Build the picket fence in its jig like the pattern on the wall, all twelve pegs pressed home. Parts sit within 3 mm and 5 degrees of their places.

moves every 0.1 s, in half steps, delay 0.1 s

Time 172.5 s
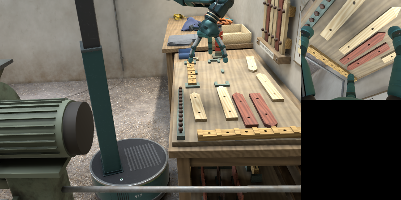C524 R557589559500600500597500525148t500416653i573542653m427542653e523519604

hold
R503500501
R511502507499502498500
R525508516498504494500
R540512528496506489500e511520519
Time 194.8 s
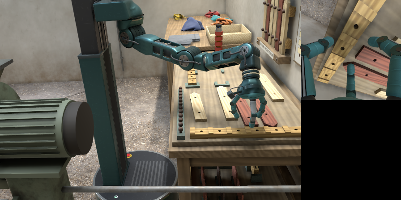C524 R583632493501600500510500599075t500454653i540523652m461523652e536587552

hold
hold
R494510502500502500500
R490516502
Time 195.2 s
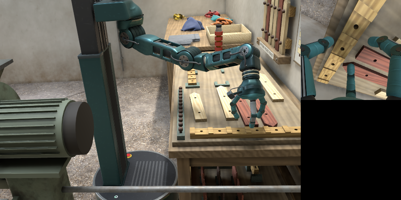C524 R583632493501600500510500599075t500454653i540523652m461523652e536587552

R494524500498502501500
R498530501
R501534502
R500536500
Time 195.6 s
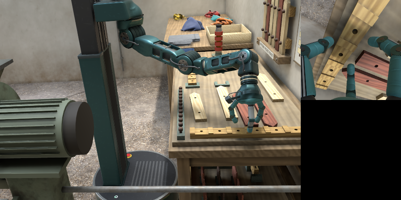C524 R582638493500600499511500599075t500454653i540523652m461523652e535592553

R500532500
R500524500
R500512500
hold
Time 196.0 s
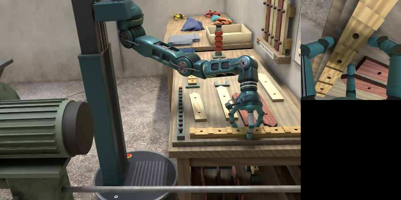C524 R582644493500600500511500599075t500454653i540523652m461523652e534594553

hold
Rt500503499i498499500m502499500
Rt500509499i493496500m507496500
Rt500512500i490494500m510494500
Rt500512500i490494500m510494500
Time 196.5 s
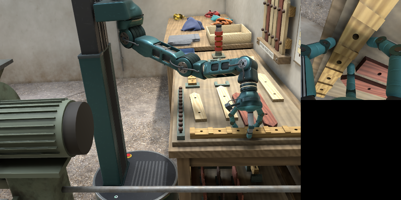C524 R582644493500600500511500599066t500459652i536521652m464521652e534594554

Rt500499500m511494500
Ri502501499m511493499
Rt500503499i499499499m509495499
Rt500509499i495497499m504498498
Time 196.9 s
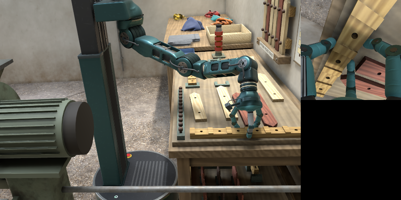C524 R582644493500600499511501599057t500458653i532518652m472516653e534595554

Rt500513498i490494498m507496497
Rt500514497i488493497m510494495
Ri490495497m511494495
hold
Rm509495497
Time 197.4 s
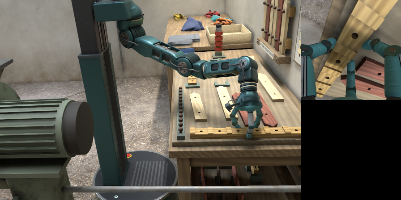C524 R582644493500600499511501599053t500459653i528516652m473516652e534595554

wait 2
R500496500
R500484500e499482498
R500466500i493496498m507494497e499462498
R500450500m507494497e499450498
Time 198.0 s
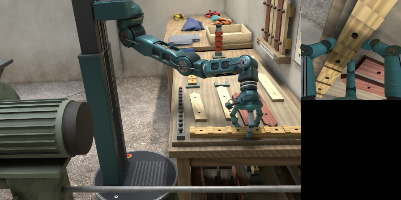C524 R582642493500600500511500599052t500459653i528516652m473515652e534593554

R498442501m507494497e501450497
R500438500m507494497e501450497
R500446500m507494497e502452499
R500454500m507494497e500456500
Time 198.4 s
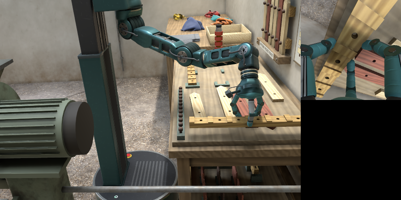C524 R582630493500600500511500599052t500459653i527516652m474515652e534583553

R500464500m505494498e500458500
R500478500i493496498m506496498e500470500
hold
hold
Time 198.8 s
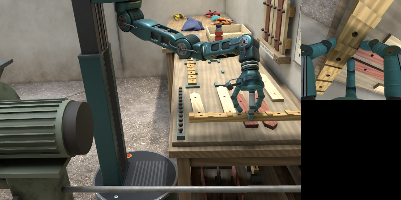C524 R582624493500600500511500599049t500460653i526515652m475514651e534574553

hold
hold
R500496506500498500500
R501496532500492500500
